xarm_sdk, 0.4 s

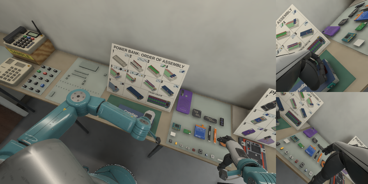R 399 -430 1007, 0 0 -100, 100 0 0, 96, tips 15 -12 123, 21 106 124, 4 106 125. L 465 -101 884, 1 0 -100, -100 6 -1, 0, tips 17 -40 105, 21 -50 106, 6 -44 68. Base. Camera 202 -95 1620, 50 13 -86, 33 -94 5
right.set_servo_cartesian([398.6, -429.5, 1007.1, 179.8, 0.1, 90.0])
right.set_gripper_position(850)
right.move_thumb(15.0, -12.0, 123.1)
right.move_index(21.2, 105.6, 124.2)
right.move_middle(4.1, 106.3, 125.3)
left.set_servo_cartesian([464.5, -100.7, 883.8, -179.4, -0.1, -93.5])
left.set_gripper_position(0)
left.move_thumb(17.3, -40.4, 104.6)
left.move_index(21.4, -49.5, 105.7)
left.move_middle(6.4, -43.5, 68.5)
base.move(0.0, 0.0, 0.0)

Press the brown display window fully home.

right.set_servo_cartesian([399.6, -429.8, 1006.6, 179.9, 0.0, 90.0])
left.set_servo_cartesian([464.4, -100.0, 869.7, -179.8, 0.2, -93.5])
left.move_thumb(20.4, -59.0, 93.2)
left.move_index(23.5, -33.6, 94.7)
left.move_middle(6.5, -44.6, 63.3)
base.move(0.1, -0.1, 0.0)
